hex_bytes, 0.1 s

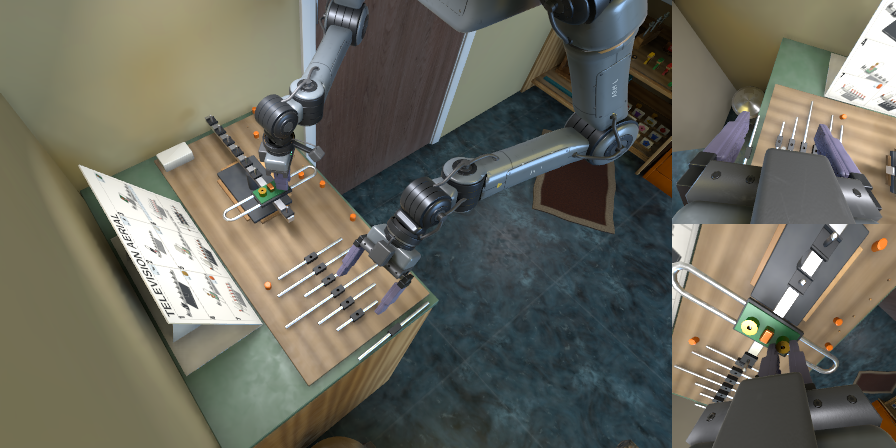R -97 827 648, 0 100 0, 14 0 99, 17. L 81 760 340, -47 76 -44, -68 0 73, 94. Base. Camera 967, 3 84 54, 100 -4 0

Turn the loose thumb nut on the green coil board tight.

8008008008007FF7F4B5F800800800800800800000800800800
